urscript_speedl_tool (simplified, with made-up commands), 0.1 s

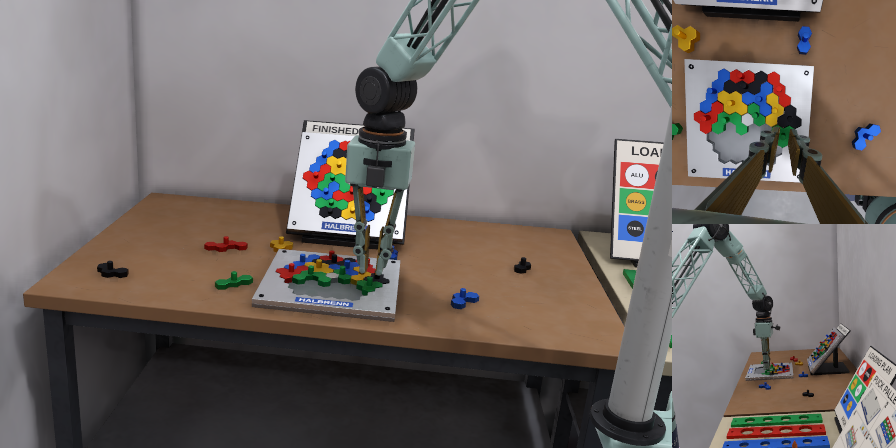R 101 539 1304, -1 100 0, 98 1 -21, 19. Base. Camera 609, 2 34 94, 100 -5 0

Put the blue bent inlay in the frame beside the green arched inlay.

speedl(in_tool([0.022, 0.110, -0.052, -0.02, 0.01, 0.26]), a=5)
rq_move(217)
set_base([0.000, 0.000, 0.00])
